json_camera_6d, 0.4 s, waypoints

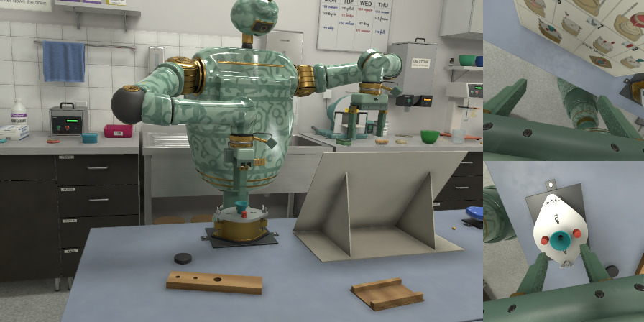R -6 77 1088, -4 98 20, 25 20 -95, 51. L 386 -86 1208, -4 98 20, -87 6 -48, 110. Base. Camera 443, 4 -98 -20
{"right": {"position": [-0.006, 0.077, 1.088], "rotation": [0.968, -0.011, 0.250, 0.247, 0.204, -0.947], "gripper": 0.051}, "left": {"position": [0.386, -0.086, 1.208], "rotation": [0.486, 0.199, -0.851, -0.873, 0.063, -0.483], "gripper": 0.110}, "base": [0.000, 0.000, 0.000]}

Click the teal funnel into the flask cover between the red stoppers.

{"right": {"position": [-0.047, 0.047, 1.060], "rotation": [0.968, -0.009, 0.251, 0.247, 0.206, -0.947], "gripper": 0.051}, "left": {"position": [0.385, -0.086, 1.208], "rotation": [0.486, 0.198, -0.851, -0.873, 0.064, -0.483], "gripper": 0.110}, "base": [0.000, 0.000, 0.000]}
